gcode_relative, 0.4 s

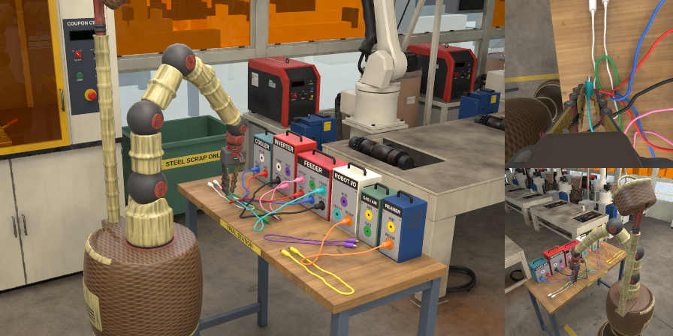R 458 229 72, -3 18 -98, 100 -5 -4, 16. Base. Camera -619 -1742 958, 49 81 -34, 86 -51 1

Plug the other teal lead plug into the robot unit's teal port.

G91 G1 X1.6 Y-3.5 Z5.4 A-0.1 B0.1 C-1.0 S0.0
